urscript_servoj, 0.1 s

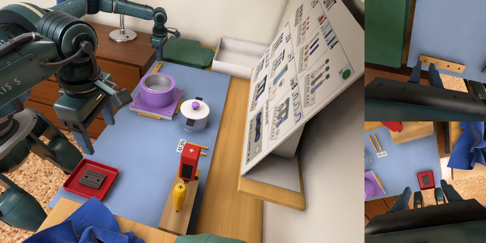R joints 115 22 -90 91 113 -98 71, 431 -49 293, 1 0 -100, 2 -100 0, 76. L joints 73 97 -86 74 95 -78 -22, 293 675 61, -1 0 -100, 3 -100 0, 20. Torso joints 388. Base. Camera 663 -300 654, -15 68 -71, 96 28 7
servoj([2.0049, 0.3759, -1.5653, 1.5929, 1.9742, -1.7149, 1.2334]) # right
rq_move(80) # right
servoj([1.2687, 1.6921, -1.4997, 1.2924, 1.6621, -1.3685, -0.3793]) # left
rq_move(209) # left
set_torso([0.388])
set_base([0.000, 0.000, 0.0000])

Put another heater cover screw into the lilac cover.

servoj([1.2646, 1.6890, -1.5029, 1.2904, 1.6638, -1.3617, -0.3827]) # left
